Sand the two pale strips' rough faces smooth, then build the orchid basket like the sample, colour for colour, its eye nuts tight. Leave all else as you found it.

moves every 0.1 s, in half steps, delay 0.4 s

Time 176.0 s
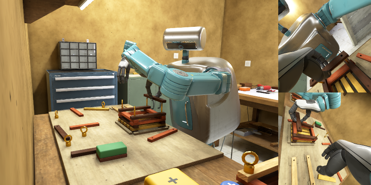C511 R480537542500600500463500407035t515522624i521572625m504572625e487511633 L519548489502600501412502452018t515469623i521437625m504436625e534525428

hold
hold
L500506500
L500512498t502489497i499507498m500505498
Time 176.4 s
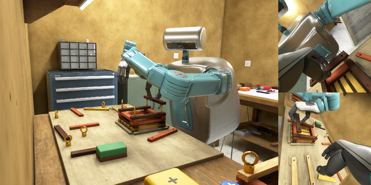C511 R480537542500600500463500407035t515522624i521572625m504572625e487511633 L519550489502600501412503452018t515469623i521437625m504436625e534527428

L502514498
L502512500
L500508500
hold
hold
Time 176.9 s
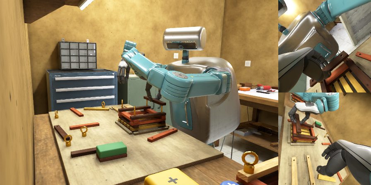C511 R480537542500600500463500407035t515522624i521572625m504572625e487511633 L519552489502600501412502452018t515469623i521437625m504436625e534527427

hold
L500500500503500503500
L500500500505502505500
hold
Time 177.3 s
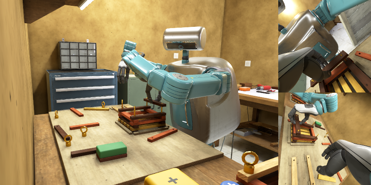C511 R480537542500600500462500407035t515522624i521572625m504572625e487511633 L519553489502600501412502453018t515469623i521437625m504436625e534529427

L500500500502500500500
hold
hold
L500500500504502501500
L500502500507504504500
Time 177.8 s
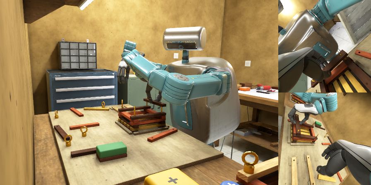C511 R480537542500600500463500407035t515522624i521572625m504572625e487511633 L519553489500600503411501454018t516469623i521437625m504436625e535529427

hold
L502502500502500500500
L502500500
hold
